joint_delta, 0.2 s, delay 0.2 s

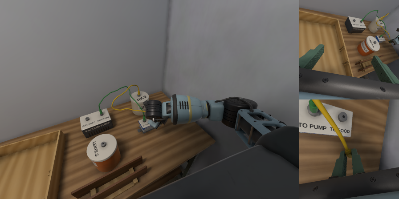R joints 73 38 -85 103 -139 97 35, 487 -246 113, 35 -38 -86, 41 -76 50, 13. L joints -25 37 64 135 -81 80 -9, 271 433 303, 72 -46 -51, -35 -89 30, 110. Torso joints 520. Base. Head -20 39. Camera 88 -29 635, 73 -27 -63, -34 -94 0

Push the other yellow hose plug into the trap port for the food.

R516477492529435514779487 L500500501500500500500500 B500500500
